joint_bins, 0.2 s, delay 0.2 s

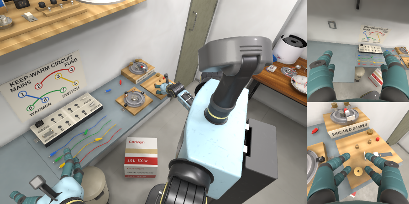R joints -26 -5 33 120 -5 -46 109, 347 -511 61, 54 -55 -64, -71 -70 0, 33, tips 19 -25 131, 19 24 131, -19 24 131, -19 -25 131. L joints -2 55 58 141 -87 88 -73, 383 316 487, 81 -37 -46, -35 -93 12, 112, tips 19 66 131, 19 -66 131, -19 -66 131, -19 66 131. Torso joints 875. Base. Camera 124 412 976, 18 -64 -75, -93 -36 8

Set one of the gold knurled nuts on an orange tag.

129 127 128 124 127 132 128 75 128 128 128 128 128 128 128 128 128 128 128 128 128 128 128 128 128 128 128 255 128 128 128 128 128 128 128 128 128 128 128 128 128 128 128 128
